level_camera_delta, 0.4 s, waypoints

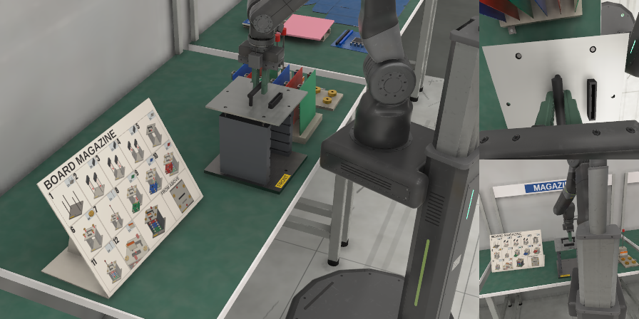R 56 864 1642, -1 100 0, 90 1 -44, 13. Base. Camera 1906, 0 55 83, 100 0 0

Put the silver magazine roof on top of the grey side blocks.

R501505499500500500487 B499500500
